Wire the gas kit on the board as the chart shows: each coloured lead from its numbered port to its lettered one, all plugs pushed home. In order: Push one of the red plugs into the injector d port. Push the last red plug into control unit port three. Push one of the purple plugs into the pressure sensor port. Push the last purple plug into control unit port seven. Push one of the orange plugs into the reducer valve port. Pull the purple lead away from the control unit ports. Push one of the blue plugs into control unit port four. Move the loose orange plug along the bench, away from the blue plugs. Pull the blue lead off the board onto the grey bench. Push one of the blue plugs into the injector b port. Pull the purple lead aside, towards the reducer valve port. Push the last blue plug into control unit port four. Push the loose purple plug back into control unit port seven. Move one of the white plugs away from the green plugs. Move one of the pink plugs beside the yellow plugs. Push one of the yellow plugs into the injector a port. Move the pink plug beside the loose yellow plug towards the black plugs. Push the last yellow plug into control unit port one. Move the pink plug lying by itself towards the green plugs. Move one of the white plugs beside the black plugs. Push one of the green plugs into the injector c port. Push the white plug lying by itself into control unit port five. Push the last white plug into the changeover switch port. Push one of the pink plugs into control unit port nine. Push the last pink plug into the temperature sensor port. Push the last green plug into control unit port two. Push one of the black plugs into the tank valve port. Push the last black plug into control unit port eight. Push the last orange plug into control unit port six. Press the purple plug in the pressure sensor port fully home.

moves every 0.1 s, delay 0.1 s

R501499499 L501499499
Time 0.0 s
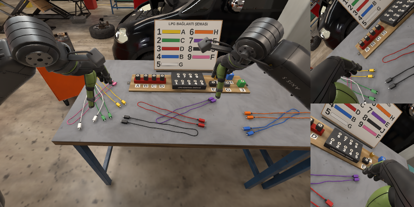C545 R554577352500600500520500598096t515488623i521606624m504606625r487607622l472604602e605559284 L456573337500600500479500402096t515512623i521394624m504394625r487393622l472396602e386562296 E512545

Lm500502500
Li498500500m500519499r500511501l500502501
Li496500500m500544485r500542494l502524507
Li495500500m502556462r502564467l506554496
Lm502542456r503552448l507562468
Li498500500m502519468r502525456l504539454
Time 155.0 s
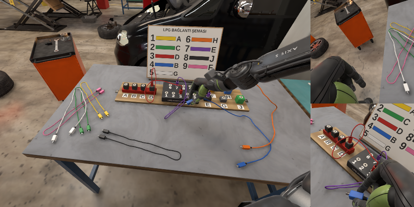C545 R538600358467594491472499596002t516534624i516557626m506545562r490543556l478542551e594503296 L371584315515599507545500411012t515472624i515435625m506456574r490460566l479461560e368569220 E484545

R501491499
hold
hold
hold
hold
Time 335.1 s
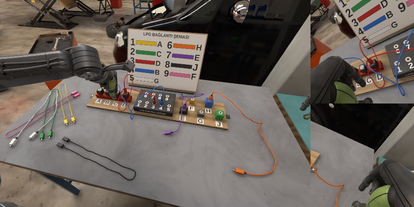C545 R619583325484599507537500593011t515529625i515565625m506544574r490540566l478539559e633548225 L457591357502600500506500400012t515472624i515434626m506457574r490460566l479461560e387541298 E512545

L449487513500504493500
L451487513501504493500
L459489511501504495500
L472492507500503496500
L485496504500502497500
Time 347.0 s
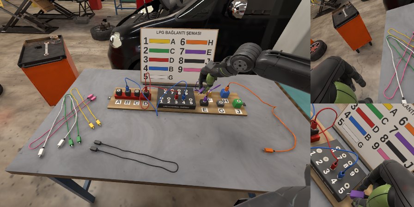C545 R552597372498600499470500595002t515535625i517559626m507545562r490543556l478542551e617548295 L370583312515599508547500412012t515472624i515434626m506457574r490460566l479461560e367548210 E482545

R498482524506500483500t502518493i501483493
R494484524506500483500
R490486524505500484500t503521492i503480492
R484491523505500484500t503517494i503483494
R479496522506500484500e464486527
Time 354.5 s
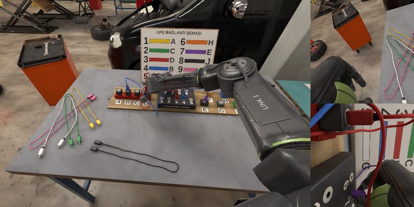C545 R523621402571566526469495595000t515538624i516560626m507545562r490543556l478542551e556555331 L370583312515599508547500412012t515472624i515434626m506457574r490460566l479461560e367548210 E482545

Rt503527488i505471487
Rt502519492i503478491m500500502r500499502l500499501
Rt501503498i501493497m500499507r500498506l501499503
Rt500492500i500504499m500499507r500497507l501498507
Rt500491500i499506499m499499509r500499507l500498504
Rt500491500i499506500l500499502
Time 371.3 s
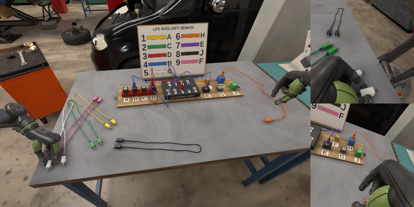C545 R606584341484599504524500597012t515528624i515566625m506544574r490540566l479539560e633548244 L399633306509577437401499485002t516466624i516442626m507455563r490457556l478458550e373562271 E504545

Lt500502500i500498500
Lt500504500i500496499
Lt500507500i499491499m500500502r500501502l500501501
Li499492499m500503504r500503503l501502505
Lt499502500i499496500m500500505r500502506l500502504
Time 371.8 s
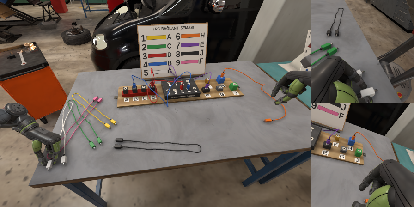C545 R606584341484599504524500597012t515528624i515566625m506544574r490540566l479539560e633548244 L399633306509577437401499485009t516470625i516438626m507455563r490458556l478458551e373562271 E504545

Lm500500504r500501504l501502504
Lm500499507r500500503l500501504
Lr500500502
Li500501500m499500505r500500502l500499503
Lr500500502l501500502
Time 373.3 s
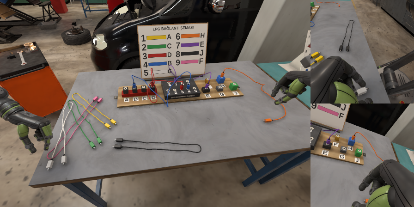C545 R606584341484599504524500597012t515528624i515566625m506544574r490540566l479539560e633548244 L399611310517577439404500472012t515472625i515434626m506456574r490460566l479461559e370556265 E504545

L503488517500480500500
L503497518500480500500
L503501518500481500500
L504502518501481500500
L504501518501480500500
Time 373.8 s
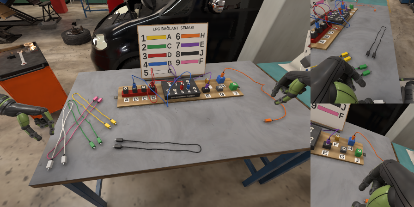C545 R606584342484599504524500597012t515528624i515566625m506544574r490540566l479539560e633548244 L402607321538577449420499440012t515472625i515434626m506456574r490460566l479461559e369555261 E504545

L504501517500480500500
L504501517500481500500
L504501517501481500500
L504502517501481500500
L505502517501481500500
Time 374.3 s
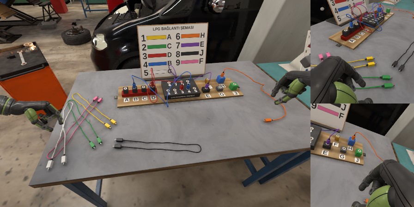C545 R606584342484599504524500597012t515528624i515566625m506544574r490540566l479539560e633548244 L404608332554577466447500415012t515472625i515434626m506456574r490460566l479461559e368555257 E504545

L505501517501481500500
L505501517501480500500
L505501516500480500500
L505501516500481500500
L505501517501481501500
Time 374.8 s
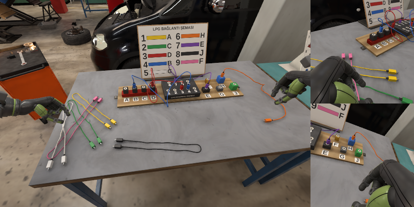C545 R606584342484599504524500597012t515528624i515566625m506544574r490540566l479539560e633548244 L407610342563577487481500402012t515472625i515434626m506456574r490460566l479461559e367554253 E504545

L505502517500481501500
L505502517500481500500
L505501517501481500500
L505501516501481500500
L506501515500482500500
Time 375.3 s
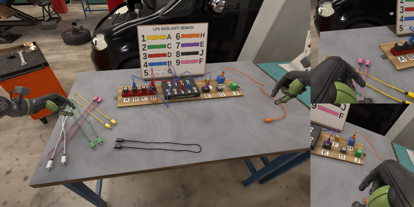C545 R606584342484599504524500597012t515528624i515566625m506544574r490540566l479539560e633548244 L410611353562578510516500401012t515472625i515434626m506456574r490460566l479461559e367554252 E504545

L506501514500483500500
L505500514500484500500e502499511
L505500515500483500500
L505501517501481500500
L505501518501480500500
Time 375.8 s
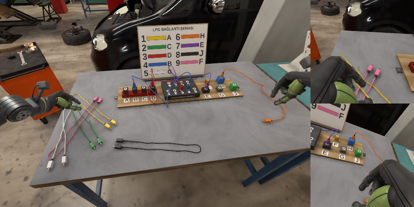C545 R606584342484599504524500597012t515528624i515566625m506544574r490540566l479539560e633548244 L413613362556578529546499411012t515472625i515434626m506456574r490460566l479461559e368555257 E504545

L505500518501480500500
L506500518501480500500
L506500518501480500500
L507501518500480500500
L507501518500480500500e516505532
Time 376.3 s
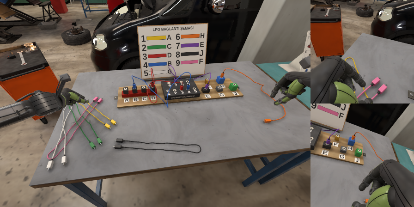C545 R606584342484599504524500597012t515528624i515566625m506544574r490540566l479539560e633548244 L416614373542577548575500434012t515472625i515434626m506456574r490460566l479461559e372560269 E504545

L506505515500481500500e517506530
L505508511501481501500e519511528
L504517507500484500500e518514523
L503525504500488500500e516515518
L501524502500493500500e512510513
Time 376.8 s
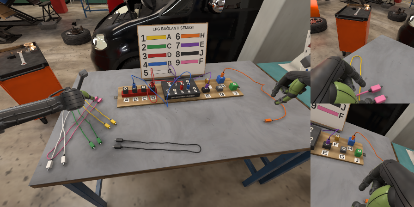C545 R606584341484599504524500597012t515528624i515566625m506544574r490540566l479539560e632548244 L418620380524577559592500462012t515472625i515434626m506456574r490460566l479461559e381564284 E504545

L500516501e507507507
L500507500
hold
hold
hold
L503503505
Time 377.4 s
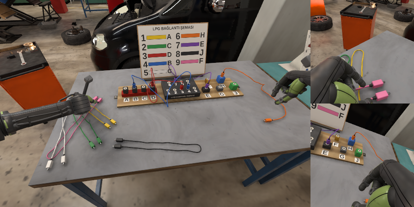C545 R606583341483599504524500597012t515528624i515566625m506544574r490540566l479539560e633548244 L418626381522577560594500466012t515472625i515434626m506456574r490460566l479461559e384567287 E504545

L506506510
L508507512501499500500
L508507512
L506508510
L503508507
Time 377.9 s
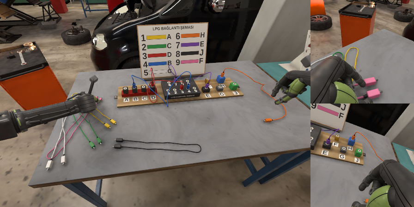C545 R606583341484599504524500597012t515528624i515566625m506544574r490540566l479539560e633548244 L421629386521577560594500466012t515472625i515434626m506456574r490460566l479461559e389570292 E504545

L502507505
L502506505
L501505504
L501503502
hold
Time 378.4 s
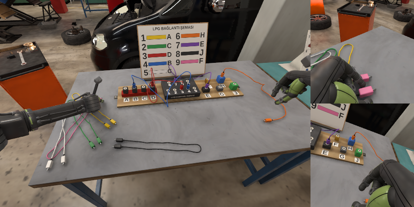C545 R606583341483599504524500597012t515528624i515566625m506544574r490540566l479539560e633548244 L423633390521577560594500466012t515472625i515434626m506456574r490460566l479461559e393573294 E504545

hold
Lt500494500i501507500
hold
Li501507500
Lt500494500i501507500
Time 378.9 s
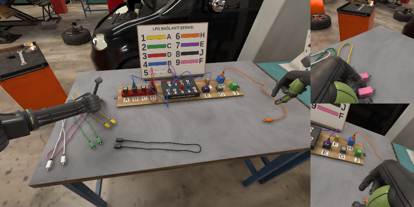C545 R606583341483599504524500597012t515528624i515566625m506544574r490540566l479539560e632548244 L423633390521577561594500466007t515469625i516439626m506456574r490460566l479461559e393573295 E504545

Lt499494499i500502499
Lt500492497i501508497
Lt501481493i503519492m500500497r500499498l500500498
Lt502478491i504524490r500500497l500500497
Lt501486495i503515494m500500497l501500497
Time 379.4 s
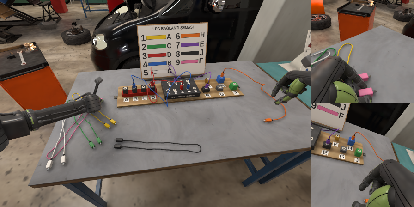C545 R606583341483599504524500597012t515528624i515566625m506544574r490540566l479539560e632548244 L423634390521577560594500466002t516466624i516442626m506456574r490460565l479461559e393573295 E504545

Lm500500497r500500497l501499497
Lm500500497r500500497
Li501514495m500500497l500500498
L499499499m500500497r500500497l500500498
hold
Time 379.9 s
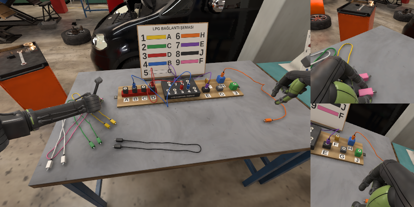C545 R606583341483599504524500597012t515528624i515566625m506544574r490540566l479539560e633548244 L423634390521577561594500466002t516466624i517443625m506456569r491460561l479460555e393573294 E504545

Lm500500497r499499497l500499498
hold
L498500499m500500497l500499498
hold
Lm500499498r500499499l500499499
hold
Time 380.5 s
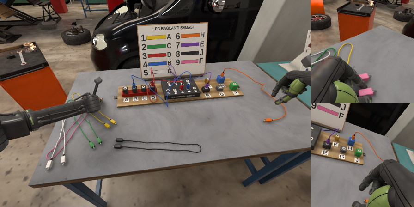C545 R606583341483599504524500597012t515528624i515566625m506544574r490540566l479539560e632548244 L423634390521577561594500466002t516466624i516443626m506456564r490459557l479459552e393573294 E504545

Lr500498499
L499497499t501481493i503519492
L499493499t501478492i504521491
L501491498500502500500t502480493i504520492m500500499
L503492496500506500500t501486496i503514495e494492497
L505495494500511500500
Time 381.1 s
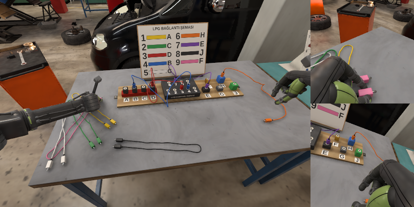C545 R606583341483599504524500597012t515528624i515566625m506544574r490540566l479539560e633548244 L423632390522577560594500465002t515466624i517443626m506455563r490457556l478458551e392572294 E504545

L506496492500515500500
L508498490500518500500t503486495
L508498490500519500500t504484495i501515494
L508498490500519500500t504485495i501514494
L509498490500519499500
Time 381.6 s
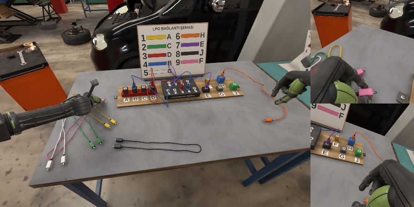C545 R606583341483599504524500597012t515528624i515566625m506544574r490540566l479539560e633548244 L427631385537577552580501441003t515466624i517443626m506455562r490457556l478458551e385569288 E504545

L509498490500519499500i502514495
L509497490500519500500t502484495i502515495e493489494
L509497489500519500500t501486495i502514495
L510497490500519500500
L509499490499519500500
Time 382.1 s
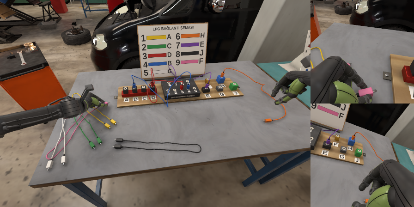C545 R606584341483599504524500597012t515528624i515566625m506544574r490540566l479539560e633548244 L433630380553577535554501416002t516466624i516442626m506455562r490457556l478458551e381565283 E504545

L509499491499519500500t501486496
L507499493500516500500t502484495i503516494
L506502495500513499500t501486496i502514495
L503505497500508500500
L500507499
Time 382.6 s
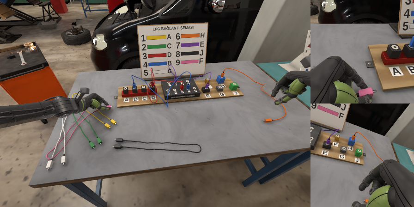C545 R606584341484599504524500597012t515528624i515566625m506544574r490540566l479539560e633548244 L438631375562577516525500403003t516466624i516443626m506455562r490457556l478458551e381557286 E504545

L499507498
L499504498
hold
hold
hold
hold
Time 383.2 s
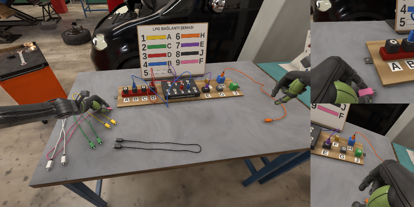C545 R606584341483599504524500597012t515528624i515566625m506544574r490540566l479539560e633548244 L438633375562577515523500403003t516466624i516443626m506455562r490457556l478458551e382558286 E504545

hold
L501499499
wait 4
Lt500493498i501507498
Lt501500500i500501500
Lt500502500i500498500
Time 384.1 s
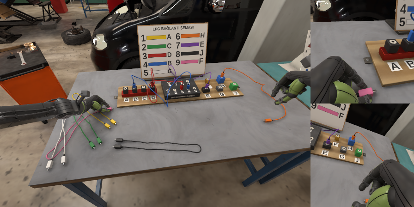C545 R606584341484599504524500597012t515528624i515566625m506544574r490540566l479539560e633548244 L438633375562577515523500403003t516466624i516442626m506455562r490457556l478458551e382558287 E504545

Lt500504500i499496500
Lt499506500i499492499m500500502r500501502l500501501
Lm500503504r500502504l501503503
Lt499502500i500496500m500500506r500501503l501502505
Lm500502505r500501506
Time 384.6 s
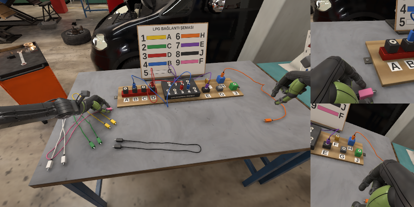C545 R606584341484599504524500597012t515528624i515566625m506544574r490540566l479539560e633548244 L438633375562577515523500403012t516473625i515435625m506456564r490458558l478460552e382558287 E504545

Lm500500507l500500502
Lt500499500r500501505l500500502
Lm500499504r500500502
Lr500500502l500500502
Lm500500502
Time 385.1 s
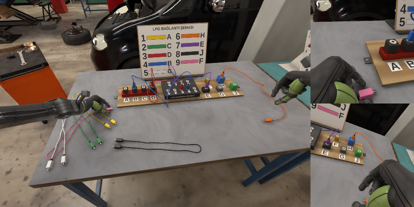C545 R606584341484599504524500597012t515528624i515566625m506544574r490540566l479539560e633548244 L438633375562577515523500403012t515472625i515434626m507457573r490460565l478461557e382558287 E504545

Ll500500502
hold
Ll501500501e499506498
Le498510496
Le497511494
Le498511495
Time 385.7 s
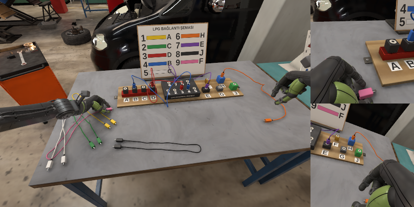C545 R606584341483599504524500597012t515528624i515566625m506544574r490540566l479539560e633548244 L438633375562577515523500403012t515472625i515434626m507457574r490459566l479461559e382560285 E504545

Le498514494
Le498514493
Le499515494
Le500515495
Le500515494
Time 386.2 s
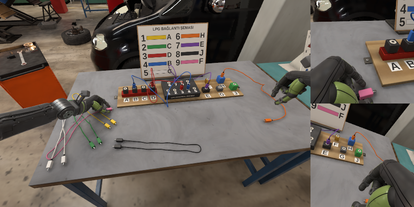C545 R606584341483599504524500597012t515528624i515566625m506544574r490540566l479539560e633548244 L438633375562577515523500403012t515472625i515434626m507457574r490459566l479461559e380567282 E504545

Le501516495
Le501517494
Le502518494
L501499499e503518494
Le504518494
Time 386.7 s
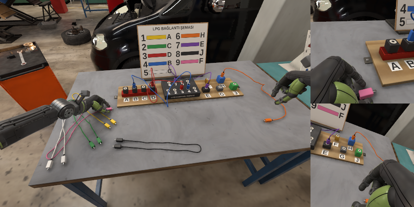C545 R606583341483599504524500597012t515528624i515566625m506544574r490540566l479539560e633548244 L438633375562577515523500403012t515472625i515434626m507457574r490459566l479461559e380576278 E504545

Le505519494
Le506520494
Le507520494
Le508521494
Le509521495
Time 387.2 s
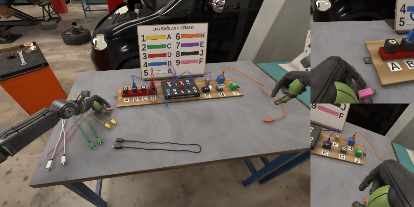C545 R606584341483599504524500597012t515528624i515566625m506544574r490540566l479539560e633548244 L438633375562577515523500403012t515472625i515434626m507457574r490459566l479461559e383586274 E504545

L499493499
L498485499
L497474499
L497466498500501500500
L495461498500504500500
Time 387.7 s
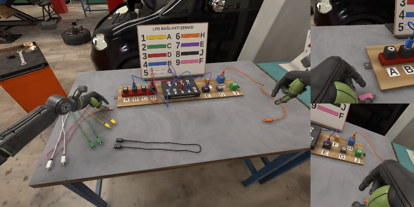C545 R606583341483599504524500597012t515528624i515566625m506544574r490540566l479539560e633548244 L438625375562577515523500403012t515472625i515434626m507457574r490459566l479461559e384589273 E504545

L495462497500508500500
L494468493499513500500
L494475489499517499500
L495486485500518499500
L496498483500519499500
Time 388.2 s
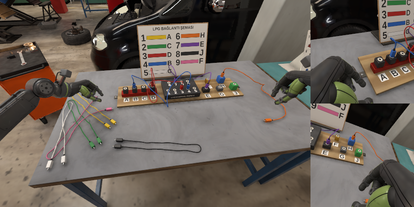C545 R606583341483599504524500597012t515528624i515566625m506544574r490540566l479539560e633548244 L435609371564577501502500400012t515472625i515434626m507457574r490459566l479461559e380581274 E504545

L497505482500519499500
L498507481500519500500
L498508481500519500500
L497509482500519500500
L498511486500519500500
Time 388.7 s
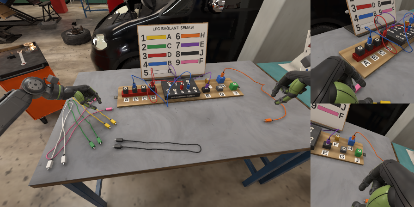C545 R606583341484599504524500597012t515528624i515566625m506544574r490540566l479539560e633548244 L433612360561577479467500406012t515472625i515434626m507457574r490459566l479461559e381583274 E504545

L500513489499519500500
L502520493499515500500
L503525496500511500500
L502522497500506500500
L501515497
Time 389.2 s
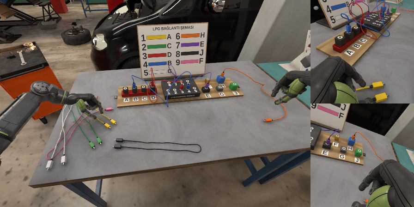C545 R606584341484599504524500597012t515528624i515566625m506544574r490540566l479539560e633548244 L434623355553576463442500418012t515472625i515434626m507457574r490459566l479461559e387587280 E504545

L500508498
hold
hold
hold
L505502495
L510505491
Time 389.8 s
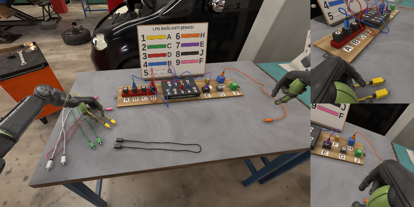C545 R606583341484599504524500597012t515528624i515566625m506544574r490540566l479539560e633548244 L434626355553576462442500419012t515472625i515434626m507457574r490459566l479461559e388589280 E504545

L511507489
L510507490501499501500
L509508492
L507508494500500500500
L506508495
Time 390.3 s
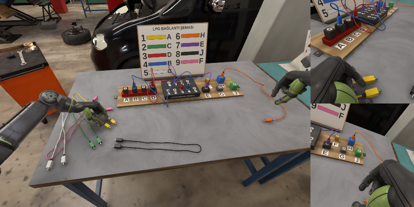C545 R606583341483599504524500597012t515528624i515566625m506544574r490540566l479539560e633548244 L439630351552577463443500418012t515472625i515434626m507457574r490459566l479461559e387591276 E504545

L505507495
L504505496
L502503497
hold
hold
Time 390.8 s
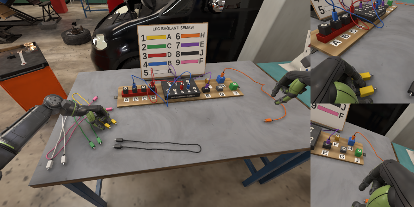C545 R606583341484599504524500597012t515528624i515566625m506544574r490540566l479539560e633548244 L442633349552577463443500418011t515472625i515435626m507457574r490459566l479461559e387593275 E504545

Lt499495500i500506500
hold
Li500507500
Lt500494500i501509499
Li501508499
Lt500496500i501505500
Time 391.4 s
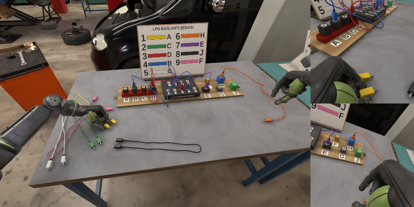C545 R606584341483599504524500597012t515528624i515566625m506544574r490540566l479539560e633548244 L442633349552577463443500418004t515468625i515440626m507457575r490459566l479461559e387593275 E504545

Lt500488496i502513496m500500498r500500499l500500499
Lt501477490i504524489m500500497r500500497l500500498
Lt503468485i506532483m500500497l501500497
Li505530484m500500497r500500497
Lt503467485i504530484m500500497r500500497l501499497
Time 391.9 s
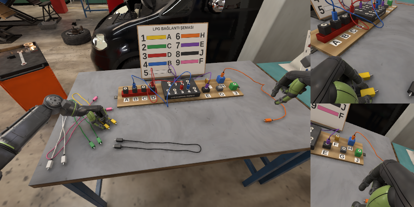C545 R606583341484599504524500597012t515528624i515566625m506544574r490540566l479539560e633548244 L442634349552577463443500418001t516467625i518444626m507457572r490460564l479461557e387593275 E504545

Lt503468486m500500497
Lm500500497r500500497l500500498
L501499499m500500497r500500497l500500498
L502493500501501501500
L503485501503502503500m500500497r500499497l500499498
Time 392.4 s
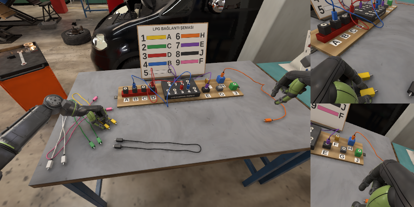C545 R606584342483599504524500597012t515528624i515566625m506544574r490540566l479539560e633548244 L442633349552577463443499418001t515466625i516444626m507457567r490460560l479460554e387593275 E504545

L505477502505503506500t503475490i504523489m500500497l500499498
L506475503506504508500t503483494i503515494
L506475505507504509500t503483495i502514495m500499498r499499499l500499499
L506477507509504510500i502515494
L507480508510505511500i501516494r499499499
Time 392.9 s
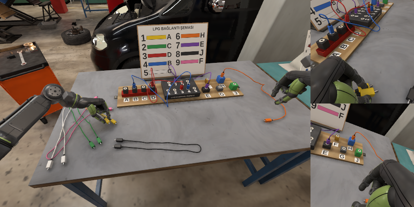C545 R606583341484599504524500597012t515528624i515566625m506544574r490540566l479539560e633548244 L444623351540586468438500422002t515466624i517443626m507456564r490459557l479459551e386588277 E504545

L507482508510505512500
L507482508510504512500
L507482508511504512500
L507484508512504512500
L507486510512504511500
